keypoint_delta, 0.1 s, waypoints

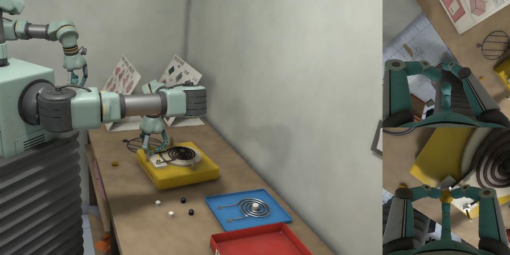R -100 674 1290, 0 100 0, 67 0 -74, 20, tips 0 -19 131, 16 10 132, -15 8 131. L -435 517 1554, 13 97 22, 95 -18 23, 10, tips 0 -1 147, 16 -9 108, -17 -9 108. Base. Camera 756, 3 40 92, 100 -8 0

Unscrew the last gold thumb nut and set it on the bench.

R501499501501499477498499524t500506496i491491493m510498494 L500500500505499501496501499t500500500i500500501m500500500 B500500500
